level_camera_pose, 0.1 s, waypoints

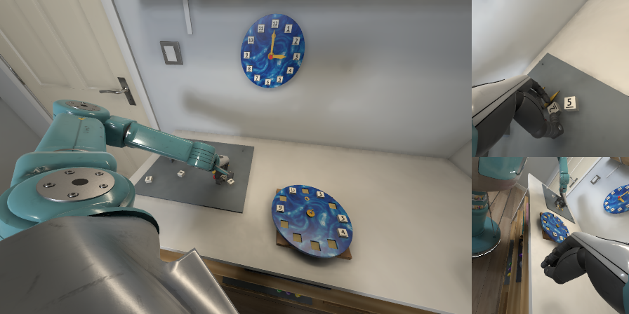R 475 359 3, 0 100 0, -68 0 73, 0, tips 11 43 121, 22 48 125, 3 51 126. L -53 485 432, 0 100 0, -28 0 -96, 14, tips 17 -26 107, 17 -67 108, 7 -43 74. Base. Head 47 41. Camera 502, 0 66 76, 100 0 0
R619590251500600500432500573000t500500500i500500500m500500500 L487621358500600500472500404014t500500500i500500500m500500500 B500500500 E500500

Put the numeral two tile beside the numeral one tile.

R619590251500600500431500573001t500499500i500499500m500499500 L487623358500600500474500404009t501497500i501507500 E498500
